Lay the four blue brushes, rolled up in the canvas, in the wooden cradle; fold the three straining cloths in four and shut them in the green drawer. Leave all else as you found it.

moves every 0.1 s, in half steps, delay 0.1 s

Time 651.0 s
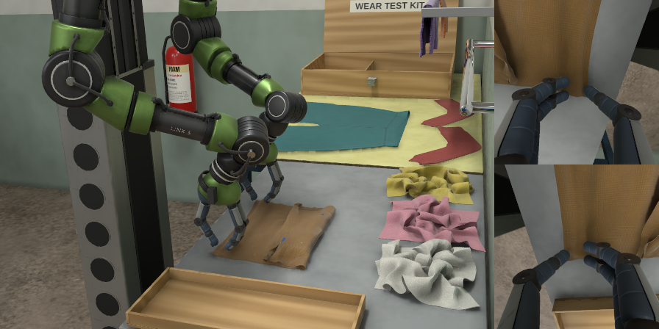C520 R481643537499600501594501467020t500481646i512518647m488518647e421549519 L502643596500600500406500533020t500519646i512482646m488482647e466549646

R498510501499500498500 L500512500
R498520501497498499500 L501520502
R498520501 L501520502
hold
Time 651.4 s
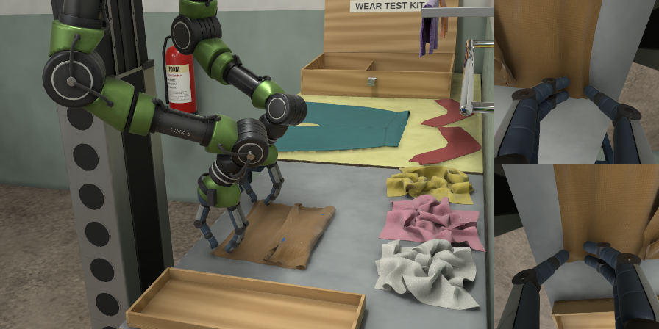C520 R481645537500600500595500467021t500480646i512518647m488518647e421549519 L502645596500600500406500533020t500519646i512482646m488482647e466550646

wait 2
R498500501
hold
R498502501 L500502500
R498504501 L500504500
R498506501 L500508500
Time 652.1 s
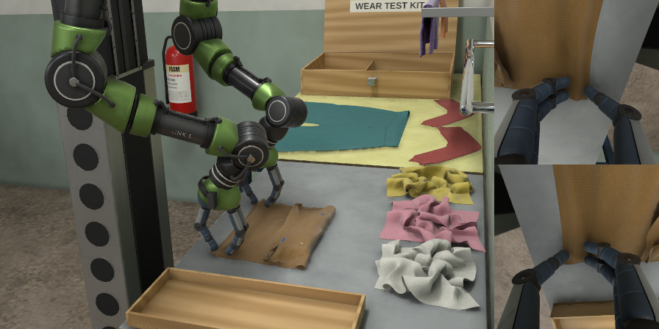C520 R481646537500600500595500468021t500480646i512518647m488518647e422549519 L502646596500600500406500533020t500519646i512482646m488482647e466550645

R500506500 L500508500
R500508500 L500508500
R500506500
R500504500 L500508500500498500500
